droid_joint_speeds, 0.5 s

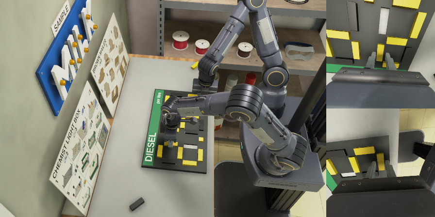R joints 8 28 28 122 -44 49 -37, 365 -143 931, 0 0 -100, -100 2 0, 28. L joints -18 42 -5 93 -21 52 30, 493 108 931, 0 1 -100, -3 100 1, 28. Torso joints 536. Base. Camera 452 813 2008, 7 -63 -77, -99 -11 1

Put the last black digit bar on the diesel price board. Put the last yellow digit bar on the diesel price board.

[0.47, -0.30, -0.11, -0.12, 0.24, 0.07, -0.46, 0.71, 0.30, -0.09, -0.13, -0.25, 0.12, 0.17, -0.05, 0.71, 0.000, 0.000, 0.000, 0.000]
